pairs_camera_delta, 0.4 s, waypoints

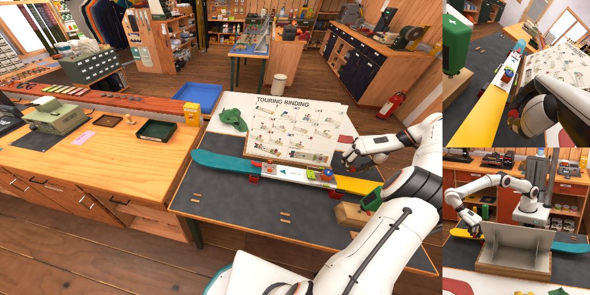R 618 95 746, 1 70 71, -94 -24 24, 18, tips 21 46 176, 33 84 177, 9 86 178, -14 60 80, -31 60 73. Base. Camera 700, 0 -71 -70

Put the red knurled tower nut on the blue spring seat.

position x=-85 y=-22 z=-49 rotation rx=-0.5 ry=-4.1 rz=-4.0 grip=-15 thumb thumb_x=+1 thumb_y=+13 thumb_z=-4 index index_x=-1 index_y=-6 index_z=-2 middle middle_x=+0 middle_y=-7 middle_z=-3 ring ring_x=+0 ring_y=+1 ring_z=+0 little little_x=+1 little_y=+0 little_z=+0 | base forward=+0 left=+1 turn_left=+0.0
